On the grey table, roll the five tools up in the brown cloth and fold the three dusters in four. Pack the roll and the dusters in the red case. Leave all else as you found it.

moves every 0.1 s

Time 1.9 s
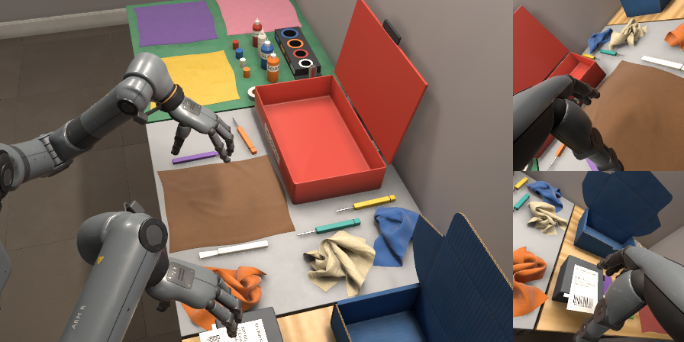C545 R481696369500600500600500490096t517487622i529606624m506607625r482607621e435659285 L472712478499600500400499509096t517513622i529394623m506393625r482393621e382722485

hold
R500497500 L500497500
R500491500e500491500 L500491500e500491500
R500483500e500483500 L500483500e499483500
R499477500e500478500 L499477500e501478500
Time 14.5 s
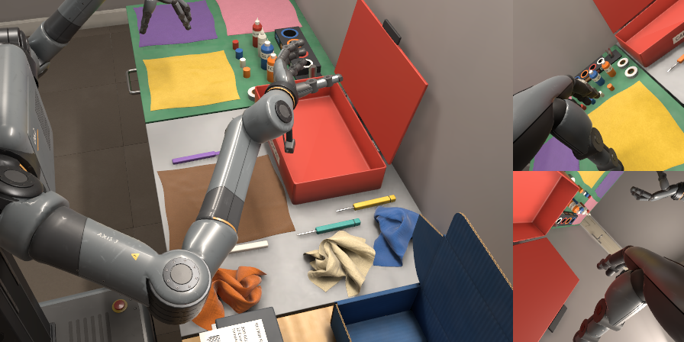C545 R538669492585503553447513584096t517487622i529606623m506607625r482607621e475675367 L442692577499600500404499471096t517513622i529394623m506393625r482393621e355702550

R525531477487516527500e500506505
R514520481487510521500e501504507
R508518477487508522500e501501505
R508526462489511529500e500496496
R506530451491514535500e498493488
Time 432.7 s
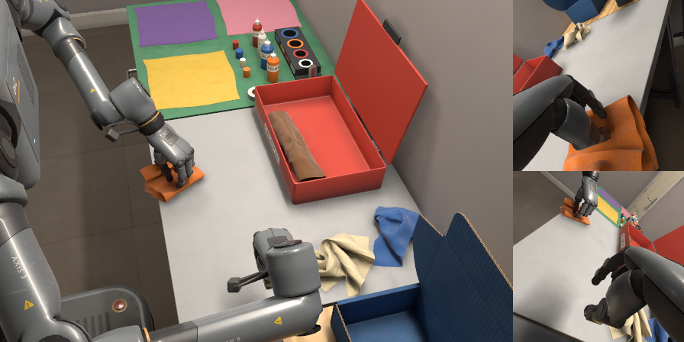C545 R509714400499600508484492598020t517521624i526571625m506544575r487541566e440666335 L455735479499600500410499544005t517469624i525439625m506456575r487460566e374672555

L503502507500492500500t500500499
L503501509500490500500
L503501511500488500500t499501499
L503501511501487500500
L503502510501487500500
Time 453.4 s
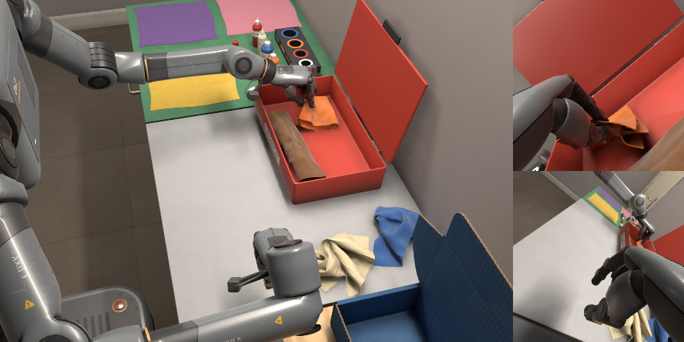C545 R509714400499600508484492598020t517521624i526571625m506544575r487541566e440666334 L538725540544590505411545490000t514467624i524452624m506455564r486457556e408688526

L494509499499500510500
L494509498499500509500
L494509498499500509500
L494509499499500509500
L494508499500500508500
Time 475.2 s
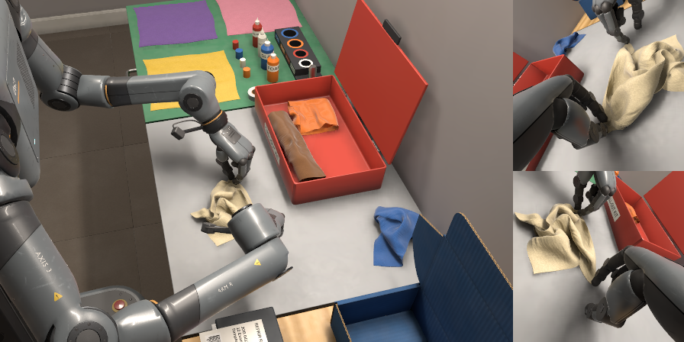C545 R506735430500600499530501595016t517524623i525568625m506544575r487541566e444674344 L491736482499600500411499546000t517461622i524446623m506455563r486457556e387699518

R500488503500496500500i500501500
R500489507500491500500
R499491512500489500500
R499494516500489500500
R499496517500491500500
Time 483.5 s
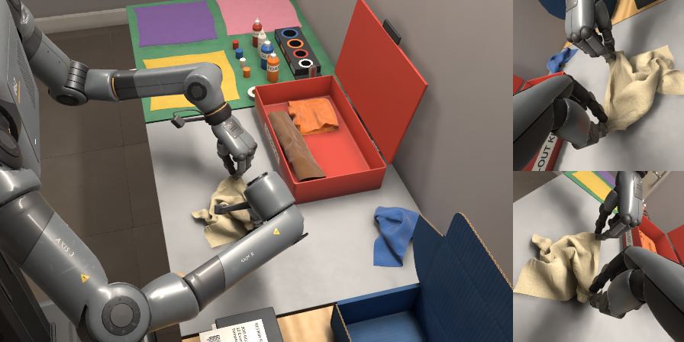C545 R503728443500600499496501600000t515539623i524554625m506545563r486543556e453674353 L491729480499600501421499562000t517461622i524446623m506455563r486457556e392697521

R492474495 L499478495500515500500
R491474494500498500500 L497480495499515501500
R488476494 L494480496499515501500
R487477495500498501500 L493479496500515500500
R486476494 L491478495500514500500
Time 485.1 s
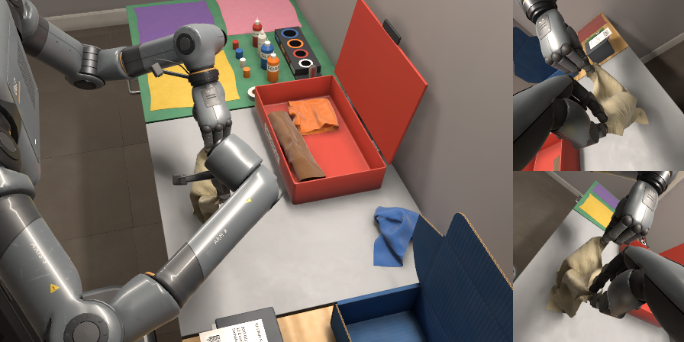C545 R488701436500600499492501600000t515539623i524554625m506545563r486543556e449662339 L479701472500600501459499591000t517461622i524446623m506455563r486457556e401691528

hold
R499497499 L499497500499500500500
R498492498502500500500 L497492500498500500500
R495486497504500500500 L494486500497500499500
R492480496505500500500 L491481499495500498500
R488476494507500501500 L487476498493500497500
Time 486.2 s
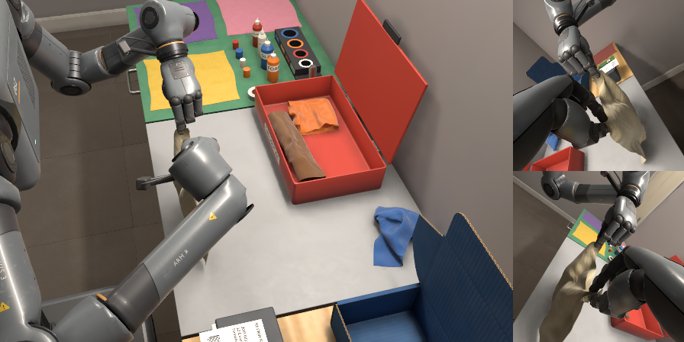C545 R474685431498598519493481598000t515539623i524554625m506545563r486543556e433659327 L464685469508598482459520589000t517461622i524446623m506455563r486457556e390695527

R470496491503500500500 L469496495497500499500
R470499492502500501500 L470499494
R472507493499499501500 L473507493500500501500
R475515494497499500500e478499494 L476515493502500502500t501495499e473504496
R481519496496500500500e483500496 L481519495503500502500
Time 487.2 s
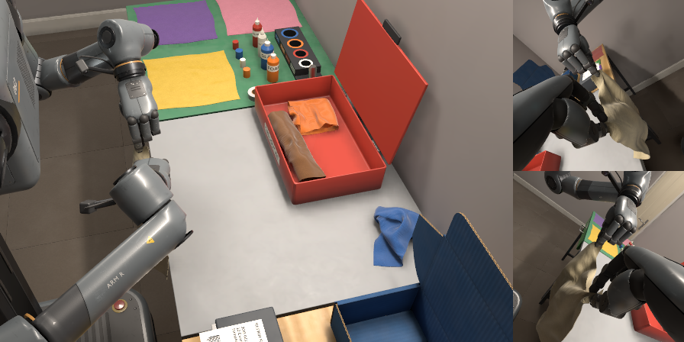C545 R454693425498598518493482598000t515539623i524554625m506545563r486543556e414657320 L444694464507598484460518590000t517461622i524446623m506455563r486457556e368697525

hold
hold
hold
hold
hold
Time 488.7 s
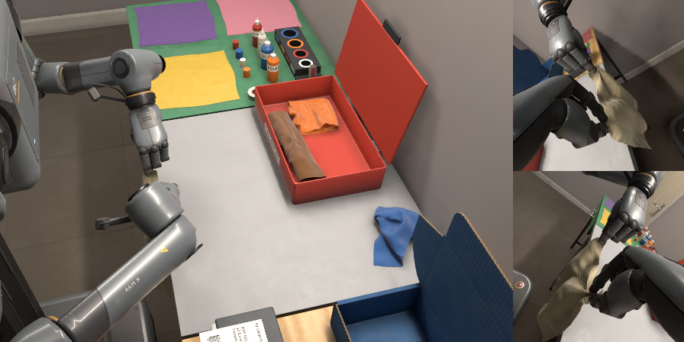C545 R456713426499600506492494600000t515539623i524554625m506545563r486543556e420662324 L446714465502600494459506591000t517461622i524446623m506455563r486457556e365697526

R519524506495500499500 L520523504504500501500
R524518506496500499500 L524518506504500501500
R527513507497500499500 L528513506503500501500
R529509507498500498500 L530509507502500499500
R530506508500500498500 L530506507501500497500
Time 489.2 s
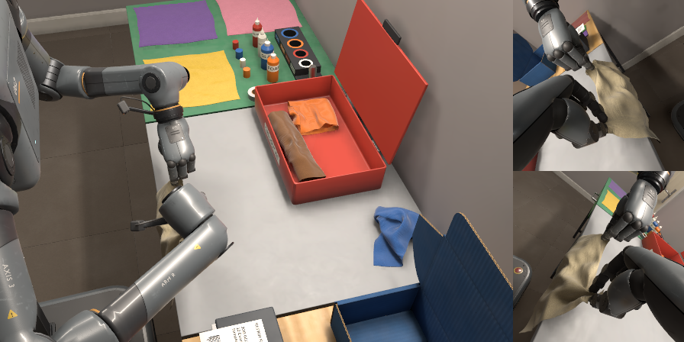C545 R470723429501600499492501600000t515539623i524554625m506545563r486543556e430670332 L460723469500600501459499591000t517461622i524446623m506455563r486457556e377698525

R530503508501500497500 L529504507501500497500e520500495
R530502507501500497500 L530502508501500497500
R531501507501501497500 L531501508501499497500t501495498
R531499508501500496500 L531500507501499496500
R530497508501500496500 L530498507501500496500
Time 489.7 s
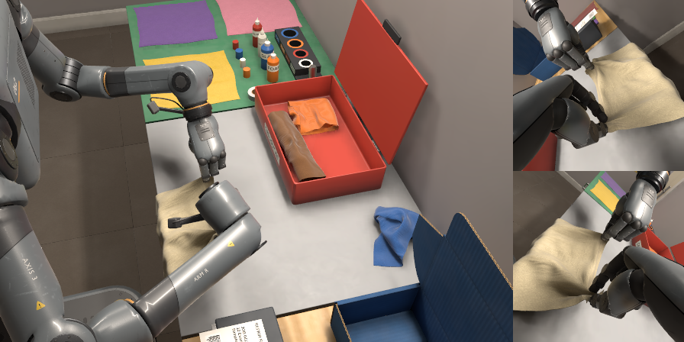C545 R487724434506600501492500600000t515539623i524554625m506545563r486543556e439674339 L477725473506600503458500591000t517461622i524446623m506455563r486457556e389697524

R529496507501500496500 L529496507501500496500
R526496506501500496500 L526495507501500496500
R522496505501500496500 L522495506501500496500
R516496504 L516496504
R510497502500501498500 L509497502500500498500
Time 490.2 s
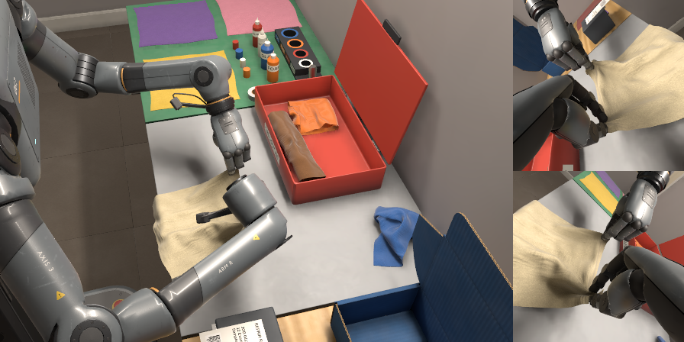C545 R501722437512599502492499600000t515539623i524554625m506545563r486543556e446675345 L491723477512599504459501591000t517461622i524446623m506455563r486457556e398694524

R504498501 L504498501
hold
hold
hold
hold
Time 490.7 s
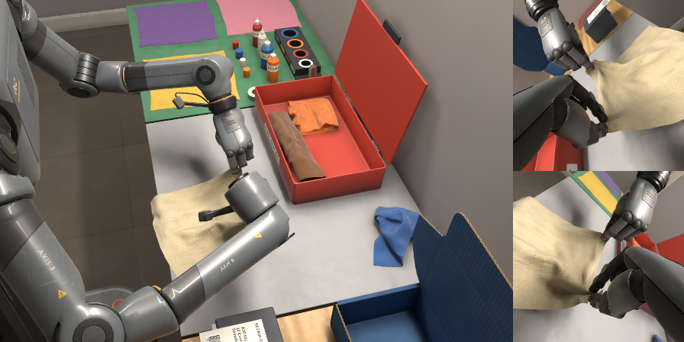C545 R502722438513599502493499600000t515539623i524554625m506545563r486543556e446674346 L492722477513599504459502591000t517461622i524446623m506455563r486457556e399694524

R498499499500499499500 L497499499500500499500
R496497499501499498500 L494497498501499498500
R493494498501498496500e492502494 L489494497501498496500
R489492497502497494500 L484492495502497494500
R484493495502497492500 L479494494502497493500
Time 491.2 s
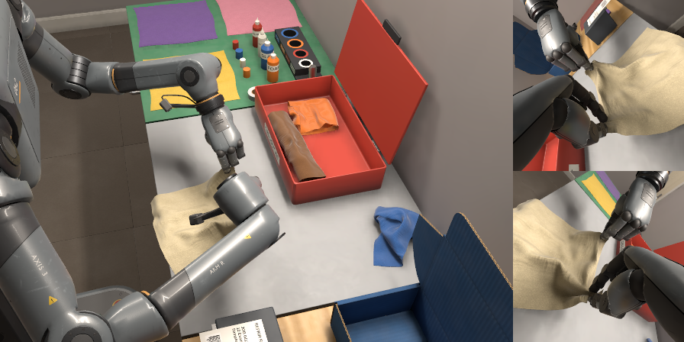C545 R498719437521598505489497599000t515539623i524554625m506545563r486543556e443675343 L487719475520598507456503590000t517461622i524446623m506455563r486457556e393695525

R481495494502496491500 L476496493502497492500
R479499493503496491500 L475499492503497492500
R478502493503497491500 L475501492503497491500
R478503492503497491500 L475502491503497491500
R477503492503497491500 L475503491503497492500
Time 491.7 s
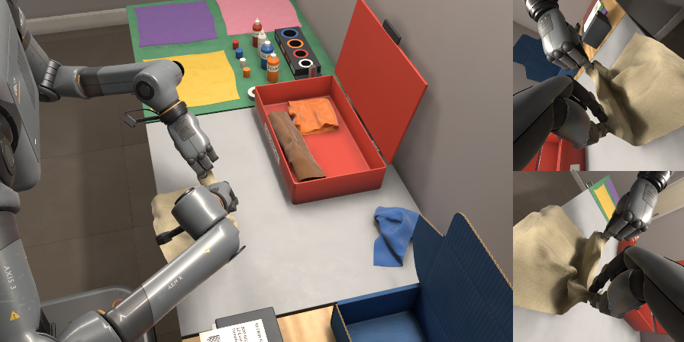C545 R487719433537592512482494598000t515539623i524554625m506545563r486543556e430672333 L473719471535593514451505587000t517461622i524446623m506455563r486457556e375698525

R477505492503498491500 L475504491503498492500
R478507492503498491500 L475506491503498491500
R480508492503498491500 L476508491503498491500
R481510492503498491500 L478510491503498491500
R482513493504498491500 L479512491504499491500
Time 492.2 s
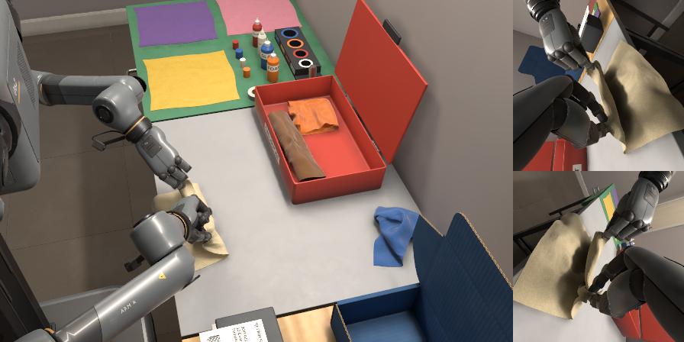C545 R476723428552583520477491597000t515539623i524554625m506545563r486543556e413669326 L461723466550584521449509586000t517461622i524446623m506455563r486457556e354697522

R484513494504499492500 L480513492504499491500
R486512495503500492500 L482512492503499491500e461492476
R489511495502500493500 L486511493503500492500e459493462
R494508496502500495500 L491509496502500495500e471494470
R497505498501500497500 L495505498501500497500e485496485
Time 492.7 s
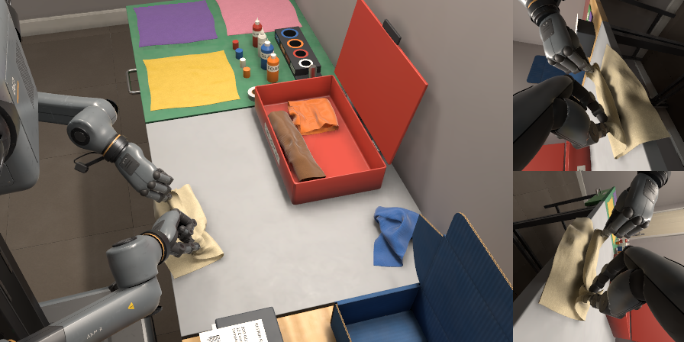C545 R470728426561575525475489596000t515539623i524554625m506545563r486543556e401668325 L453728462560575526450511586000t517461622i524446623m506455563r486457556e335693509

L498503500e494498495
R500501500 Le498499499
L500500500500500500500
hold
hold
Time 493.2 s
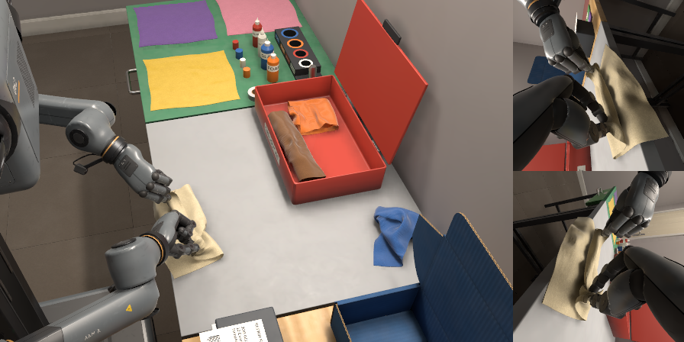C545 R470729426562575524475489596000t515539623i524554625m506545563r486543556e400668325 L453729462561575526450511586000t517461622i524446623m506455563r486457556e334692507

R499501500500500499500 L500502500501500499500
R499503500501500499500 L499504500
R497506499501500498500 L497506500501500498500
R496507497501500497500 L497507499501500497500e493497495
R496506497501500497500 L498506499501500497500e493498492
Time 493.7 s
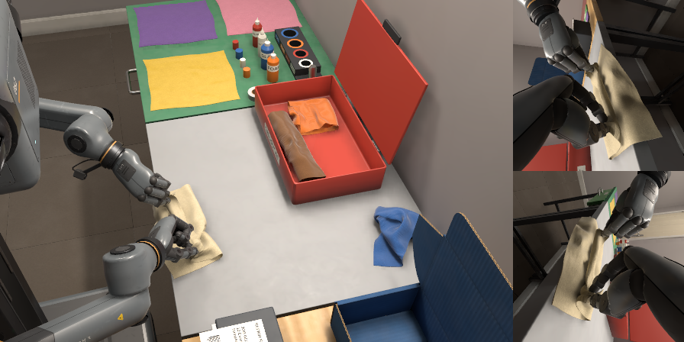C545 R469731425564572526475489596000t515539623i524554625m506545563r486543556e395670326 L452732462564572527450511586000t517461622i524446623m506455563r486457556e332691506

R497504498 L498504500e495498494
R499502500500500499500 L499502500500500499500e497499497
hold
hold
hold
R500500498 L500500501
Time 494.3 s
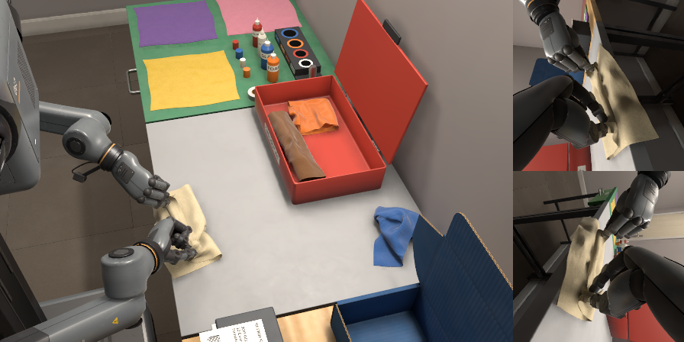C545 R469732425565571526474489596000t515539623i524554625m506545563r486543556e392671327 L452732462565571528450512586000t517461622i524446623m506455563r486457556e330691505

R501500497t502502499i500498498m500499503r500499502 L499500503t501500500i500499500m500501503r500501502e498499497
R501500498t502491500i501509500m500498507r500498506 L499500503t500510501i501490501m500502507r500501505e496498495
R501500498t502483501i502516501m500500507r500499506 L499500503t500517502i501484502m500499508r500503507e496498495
R501500497t501483501i502516501m500500506r500499506 L499499503i502485501m500501508r500502507e497498496
R502500497m500500505r500499505 L499500503i501492501m500500505r500501505e497498497
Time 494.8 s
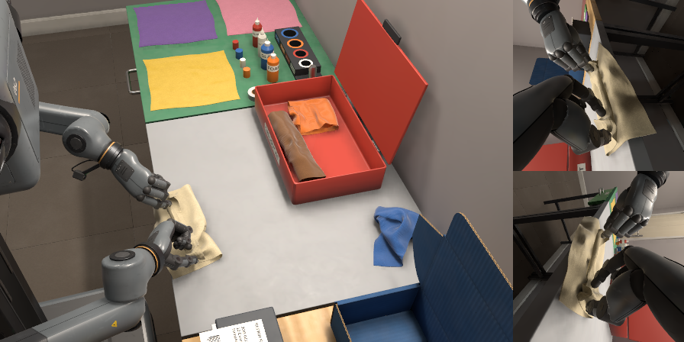C545 R469732424565571526474489596014t517525623i525568625m506544571r487541563e391671328 L451732463565571528451512586015t517475624i525432625m506456572r487460563e329690503

R502500497m500500504r500499504 L499500503t500504500r500500503e497498496
R501500497t500499500 L499500503e497499496
R501500497 L499500502e497499496
R501500498 L499500502e497498496
R501500497 L499500503e497498496
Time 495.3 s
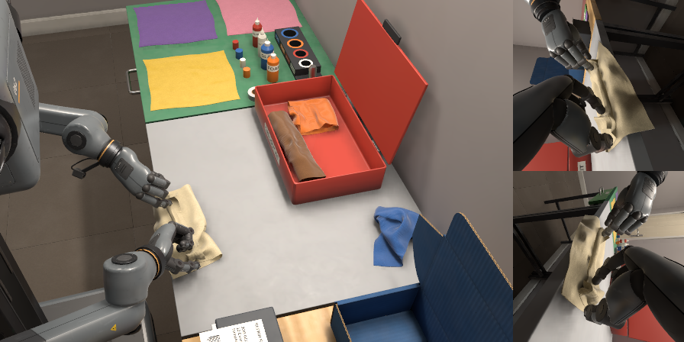C545 R470732422565571526474489596020t517521623i526571625m506544575r487540567e390671328 L451732465565571528450512586020t517479624i526429625m506456575r487460566e327689501

R500500497 L498500503e497498496
R498498497 L496498502e495497495
R496495496 L495495501e493495493
R495492494 L492492500e490493491
R493490493 L490490500e488491492
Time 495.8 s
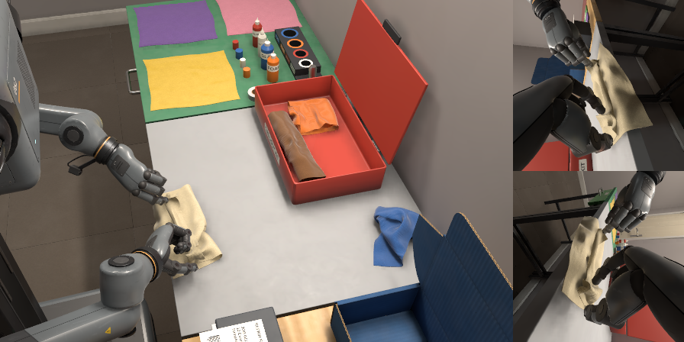C545 R469730420565571526474489596020t517521623i526571625m506544575r487540567e388669327 L448730466565571528451511586020t517479624i526429625m506456575r487460566e324687498

R493487495 L491487499e489491494
R494485497 L493484498
R496484499 L496484498
R497483500 L498484499
R499484499 L499484500
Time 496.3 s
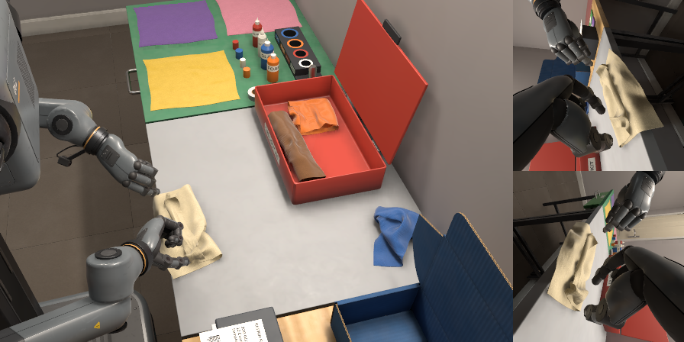C545 R466722418565571526474489596020t517521623i526571625m506544575r487540567e387661323 L445722465565571528450512586020t517479624i526429625m506456575r487460566e319683494

R500487500 L499487500
R500493500 L500493500
hold
hold
hold
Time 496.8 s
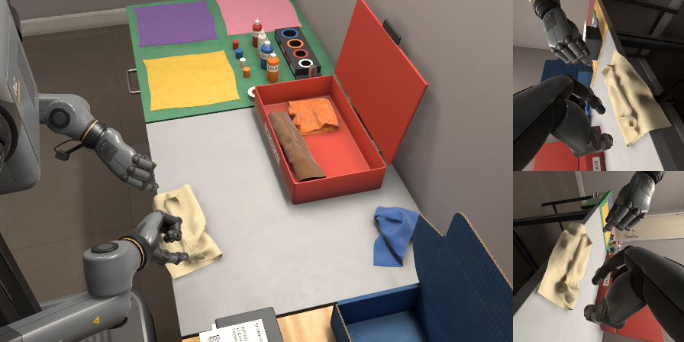C545 R466718418565571526474489596020t517521623i526571625m506544575r487540567e387658322 L445719465565571528450511586020t517479624i526429625m506456575r487460566e319682492

R501500501500500501500t500499500i500501500 L501500500499500501500
R502500502499500503500 L503499500499500503500
R503499504497500507500 L505499500498500507500
R505499506497500510500 L508499500496500510500e517514488
R506499506496500512500 L510500501495500512500e524519496
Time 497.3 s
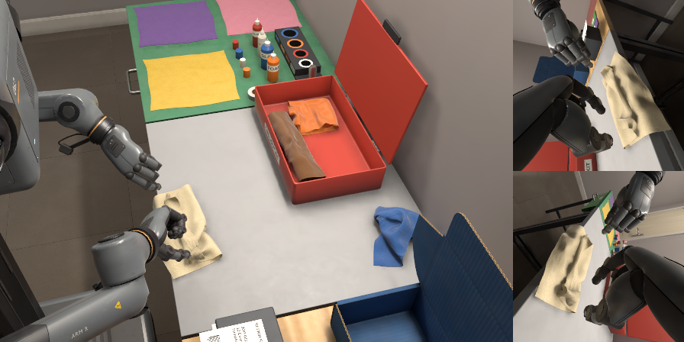C545 R467718419556579523476490597021t517521623i526572625m506544575r487540567e401653318 L447719465556579524449510586020t517479624i526429625m506456575r487460566e323686488

R507499506495500513500 L510500501495500513500e530523502
R507500507494500514500 L510500501494500514500e534523506
R506500506494500515500 L509501501494500514500e536522510
R506500505495500515500 L509501500494500514500e537519513
R506500505495500515500 L509501500495500514500e538517515
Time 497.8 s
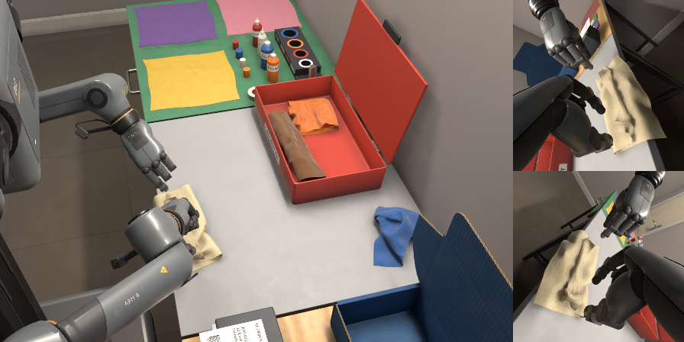C545 R470719422533593513478495597021t517521623i526572625m506544575r487540567e421650319 L452719465533593514447506585020t517479624i526429625m506456575r487460566e341698492

R507501505495500514500 L509502500495500514500e538513516
R507502506495500514500 L509503501494500514500e538510517
R507502506494500514500 L509503500494500514500e537508518
R507503505494500514500 L510504500494500514500e536506517
R507504505495500514500 L510505500495500514500e534503516
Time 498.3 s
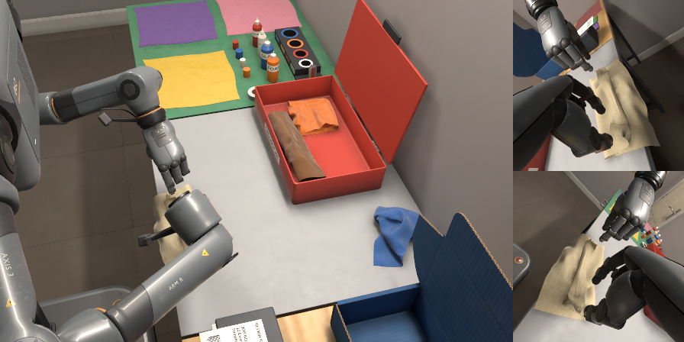C545 R473721425507600502479500598021t517521623i526572625m506544575r487540567e434657326 L456722464507600504446501584020t517479624i526429625m506456575r487460566e362703502

R507506505495500514500 L509506499495500514500e532500516
R506508504494500514500 L508508499494500514500e529499516
R505510504494500513500 L507510500494500514500e526498515
R503513503495500512500 L505513500495500512500e520497515
R501515502496500510500 L502516499496500509500e513496513
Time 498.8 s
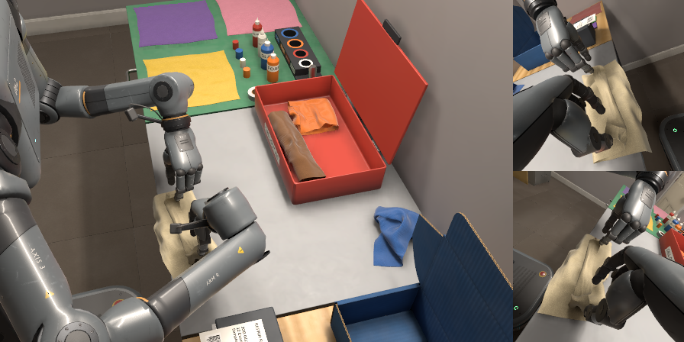C545 R475726426482598491478504597021t517521623i526572625m506544575r487540567e444665336 L459727464481598494447495585020t517479624i526429625m506456575r487460566e377703510

R499516501498500506500 L500517499497500506500e505498507
R498515500499500503500 L499515499499500503500
R498511500 L498511499
R499506500 L498507499500500500500
R499503500
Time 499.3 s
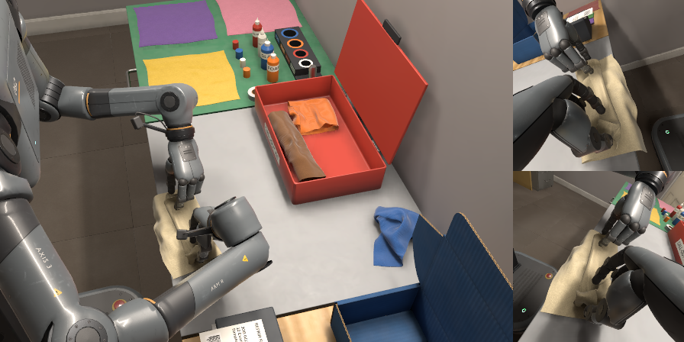C545 R474732426477597490478505597021t517521623i526572625m506544575r487540567e445668339 L458734463477597492447495585020t517479624i526429625m506456575r487460566e377702512

hold
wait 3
Rt500505500i500496500 Lt500493500i499506500
R500500500 L501500500
Ri500496500 Lt500493500i499506500
Rt500504500i500496500 Lt500495500i499506500
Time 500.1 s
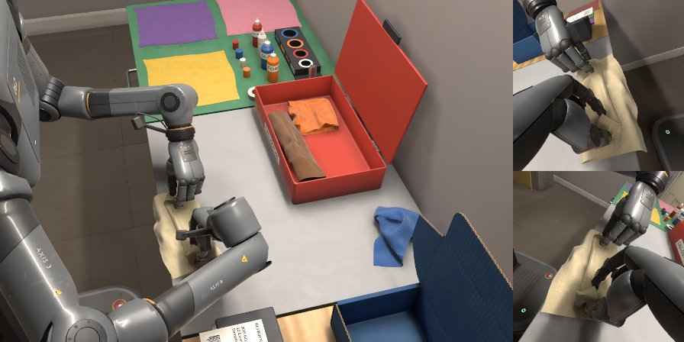C545 R474732426478597490478505597015t517525623i525568625m506544575r487540567e445668339 L458734463477597492447495585010t517472624i525435625m506456575r487460566e377702512

Ri500496500 Lt500495500i499506500
Rt500503500i500496500 Lt500495500i499507500
Rt500503500i500495500 Lt500495500i499507500
Rt500504500i500495500 Lt500495500i499507500
Rt500504500i500495500 Lt500495500i499507499
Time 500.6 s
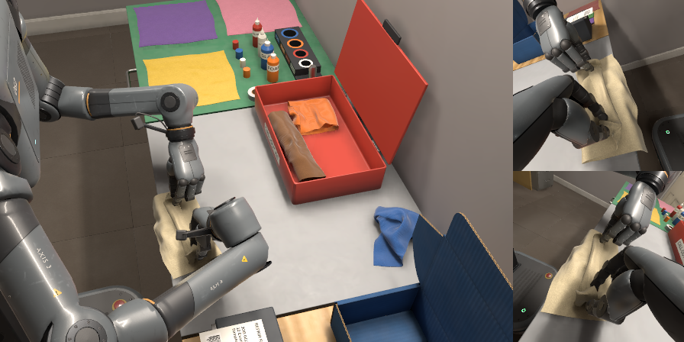C545 R474733426478597490478505597007t517530623i525561625m506544575r487540567e445668339 L458734463477597492447495585000t517465624i524445626m506456575r487460566e377702512

Rt500504500i500495500 Lt500494500i499508498
Rt500504500i500495500 Lt500494500
Rt500504500i500495500 Lt500493499
Rt499504500i499495500 Lt501494498
Rt499504500i499494500 Lt501490497i499510497m500500499r500500499
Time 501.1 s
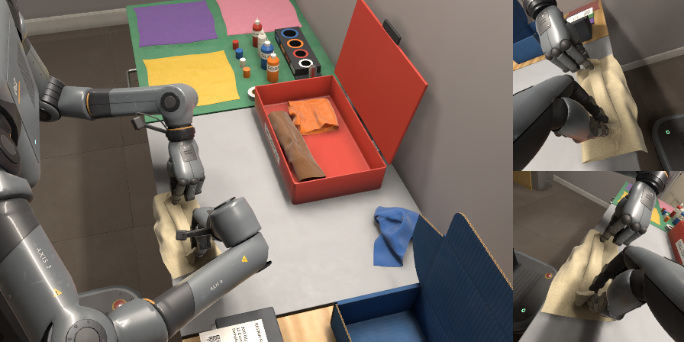C545 R474732426478597490478505597000t517536624i524554625m506544575r487540567e445668339 L458734463477597492447495585000t516462625i524448626m506456575r487460566e377702512

Rt500504500i500494499 Lt502486496i499513495m500500497r500500497
Rt500505500i499494498 Lt502485495i499514494
Rt500506500 Lm500500497r500500497
Rt501507499i500498499 Lm500500497r500500497
Rt501506498i499494498 Li499513495m500500497r500500497
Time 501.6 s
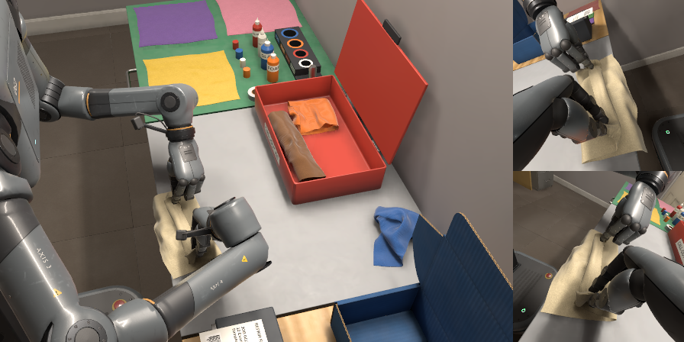C545 R474732426478597490478505597000t516538625i524553626m506544575r487540567e445668339 L458734463477597492447495585000t514460624i524449625m506456570r487460562e377702512

Rt502510496i499489496m500500497r500500498 Lm500500497r500500497
Rt502512496i499486495r500500497 Lm500500497r500500497
Rm500500497r500500497 Lm500500497
Rm500500497r500500497 Lm500500497r500499498
Rt502513496i499488495m500500497r500500497 Lm500500497
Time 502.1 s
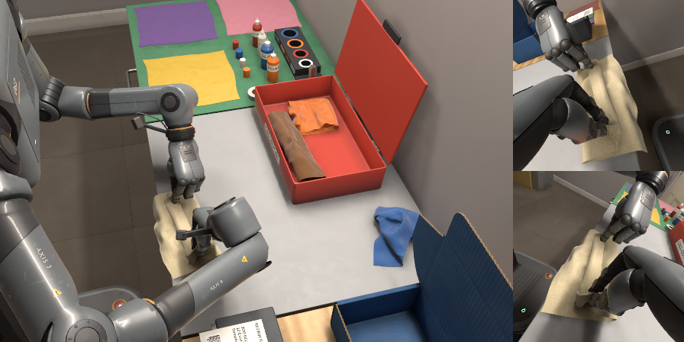C545 R474732426478597490478505597000t516538624i524551625m506544571r487540563e445668339 L458734463477597492447495585000t514461624i524450625m506456566r487460558e377702512

Rm500500497r500500497 L501500501m500499498r500499499
Rm500500497r500500497 Lr500499499
R499500500i499487495m500500497r500500497 L501500500r500498499
Rm500500497
Rm500500497r500501498
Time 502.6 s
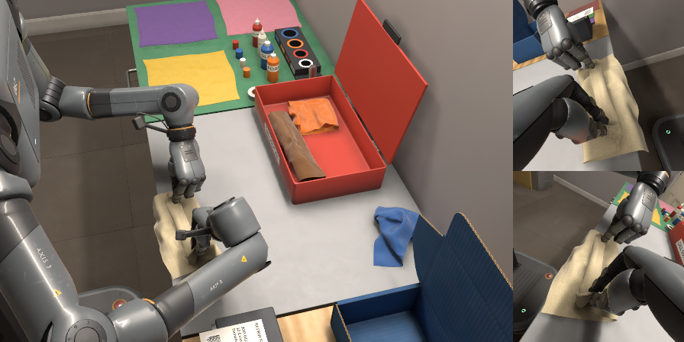C545 R473733426478597490478505597000t515539624i524551625m506544566r487540559e444668339 L459734463477597492447495585000t514461624i524450625m506455564r486457556e378702512

Rt503513496
Rm500501498r500501499
Rr500501499
Rr500501499
Rr500501499
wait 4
R500499500500500499500 L499499500500500499500
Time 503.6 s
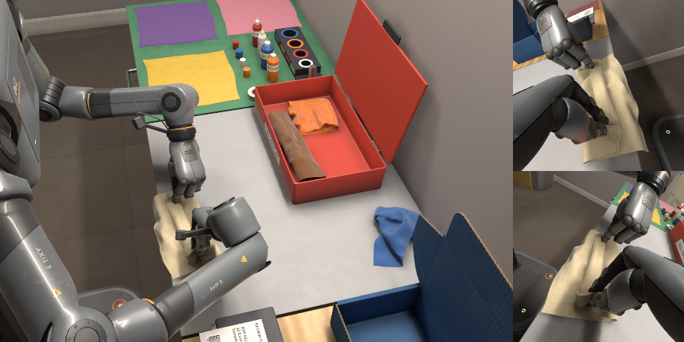C545 R473732426478597490478505597000t515539624i524551625m506545563r486543556e444668339 L459734463477597492447495585000t514461624i524450625m506455564r486457556e378702512

R499497499501500497500 L499497500501500498500
R498495498502500495500 L497495500502500495500
R497493498503500493500 L496493500503500492500
R496492498504500490500 L495492499504500490500
R495492497504500489500 L494492500504500489500
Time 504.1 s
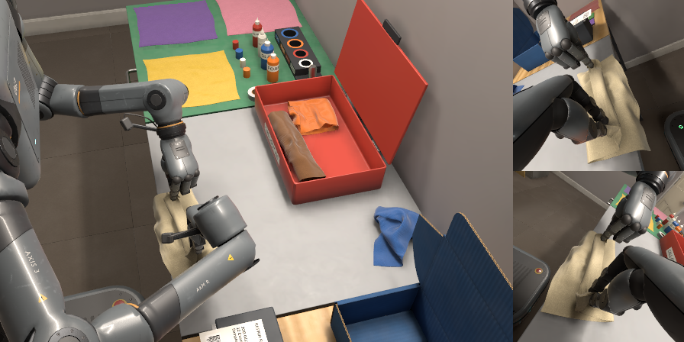C545 R473729426491600495478503598000t515539624i524551625m506545563r486543556e441665334 L458730463491600497447497584000t514461624i524450625m506455564r486457556e373702513

R495493497504500489500 L493493500504500489500
R495494497505500489500 L493494499504500489500
R495496496505500489500 L493496499505500489500
R495497496504500489500 L492497500505500489500
R495499496504500489500 L492499500504500489500
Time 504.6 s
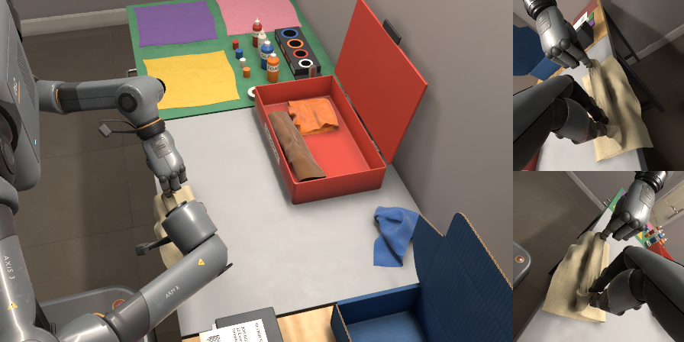C545 R470727424512599504478499598000t515539624i524551625m506545563r486543556e432660327 L454728463512599506446502584000t514461624i524449625m506455564r486457556e362701515

R494500495504500488500 L492501500504500489500
R494501495504500488500 L491502500505500489500
R494502494504500489500 L490502500505500489500
R494502493505500489500 L490502500505500489500
R494502493504500488500 L490502500505500489500
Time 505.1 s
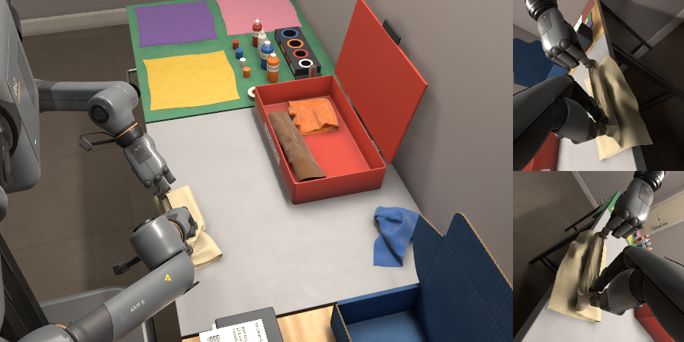C545 R467727422533593513478494597000t515540624i524553625m506545563r486543556e422654321 L450728462533593514447506585000t513460624i524448625m506455564r486457556e348697516

R494502494504500488500 L490503501505500489500
R495503494504500489500 L490504501505500489500
R495504494504500489500 L490505501505499489500
R495505493504501488500 L490506501505499489500e472487493
R495507493504501488500 L490507501505500488500e471486487
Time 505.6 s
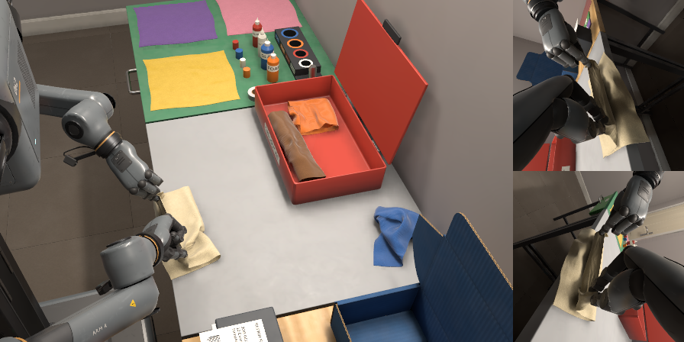C545 R464728421552583521476490597000t514541624i524554626m506545563r486543556e410653318 L446729462552583521449510585000t513458623i524447626m506455564r486457556e334691515

R496509493504500488500 L491509502505500489500e472486483
R497509492503501489500 L491510502505500490500e476487483
R497509492502501491500 L493509502505499491500e481489486
R499507495502501493500 L495507502504499494500e488492491
R501505496501501495500 L497506502502500497500e493495495
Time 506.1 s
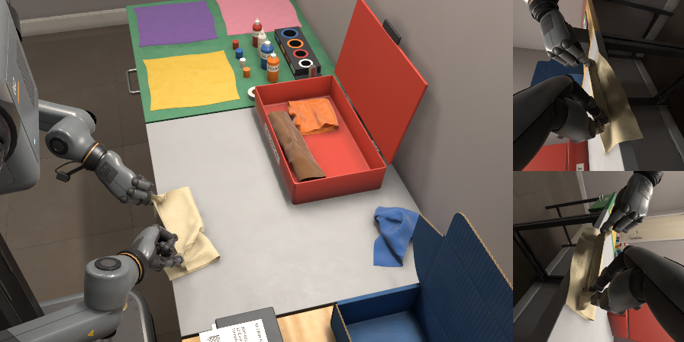C545 R462731419564572527474488596000t515541623i524554626m506545563r486543556e385665325 L443732461564571527451512586000t512455622i524447626m506455564r486457556e323685507

R502504496 Le496498498
hold
hold
hold
R501503498 L499503502
R500504498500501499500 L499504500501500499500e497499494
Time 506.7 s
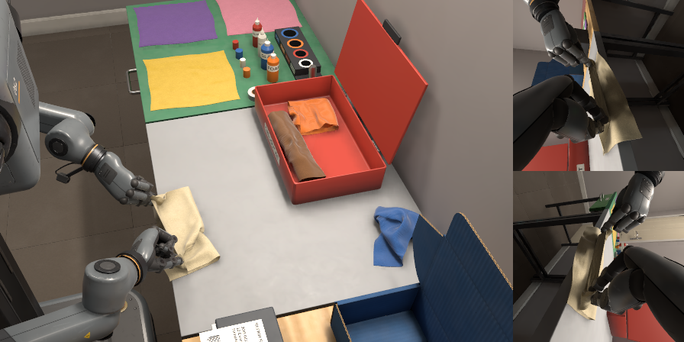C545 R462732419565571527474488596000t515542623i524554626m506545563r486543556e382666327 L443733461565571527451512586000t512455622i524448626m506455564r486457556e323685506

R500504498 L499504499e496498491
R499504498500501499500 L499503499
L499503499500499500500
hold
hold
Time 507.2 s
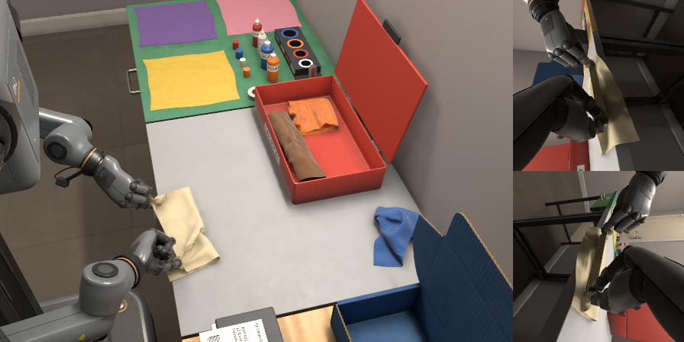C545 R461733419566570526474488596000t515542623i524554626m506545563r486543556e379667328 L442734460566570528451512586000t512455622i524448625m506455564r486457556e321684502

L500501502
Lt506493498
R501501498t503503498i500492497m500499503r500499502 Lt505500500i499507498m500501502r500501502
R502501497t502491500i500506499m500498507r500499505 L499501503t505513502i501493500m500500506r500502506e498499499
R502501496t502483500i501516500m500500506r500496507 L499502504t505521501i502482500m500501510r500501506e497498498
R501501497t502482500i502520500m500499508r500498507 L499501504t502519501m500500509r500501506e498498498
